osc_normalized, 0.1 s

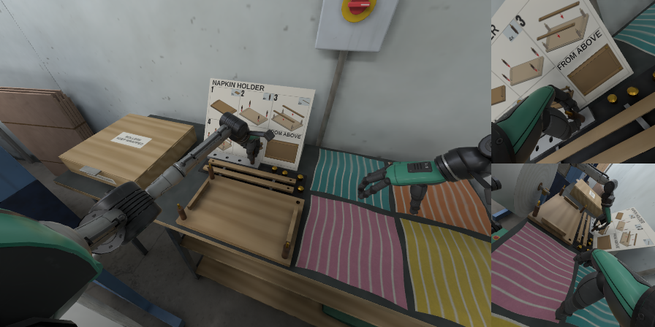R 534 -179 120, 1 0 -100, 9 100 0, 96, tips 15 -12 123, 21 106 124, 4 106 125, -13 107 122, -28 104 102. L 652 236 61, 0 0 -100, -100 1 0, 11, tips 16 -34 123, 24 -60 125, 7 -60 124, -10 -41 57, -21 -40 52. Base. Head 22 38. Camera 116 32 546, 68 30 -67, 37 -93 -3

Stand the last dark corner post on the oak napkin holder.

[0.000, 0.000, 0.000, 0.000, 0.000, 0.000, -1.00, 0.000, 0.000, 0.000, 0.000, 0.000, 0.000, 0.000, 0.000, 0.000, 0.000, 0.000, 0.000, 0.000, 0.000, 0.000, 0.000, 0.000, 0.027, 0.000, 0.000, 0.000, 1.00, 0.000, 0.000, 0.000, 0.000, 0.000, 0.000, 0.000, 0.000, 0.000, 0.001, -0.007, -0.006, -0.003, -0.006, -0.005, 0.000, 0.000, 0.000, 0.000, 0.000]
